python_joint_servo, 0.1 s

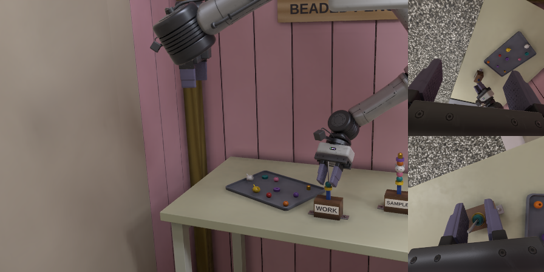R joints -43 -4 -6 98 44 -48 83, 100 -72 113, 23 61 -76, 94 -35 0, 27. L joints 61 18 -79 102 63 -96 79, 449 8 421, 0 0 -100, 0 -100 0, 94. Torso joints 689. Base. Camera 23 1317 665, 29 -92 -28, -96 -28 -6
right.servo_j([-0.744, -0.061, -0.096, 1.712, 0.770, -0.845, 1.450])
right.gripper.move(0.027)
left.servo_j([1.058, 0.319, -1.382, 1.776, 1.097, -1.678, 1.385])
left.gripper.move(0.094)
torso.move(0.689)
base.move(0.000, 0.000, 0.000)

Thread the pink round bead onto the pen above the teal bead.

right.servo_j([-0.760, -0.044, -0.088, 1.731, 0.790, -0.851, 1.446])
left.servo_j([1.057, 0.318, -1.382, 1.776, 1.097, -1.678, 1.386])
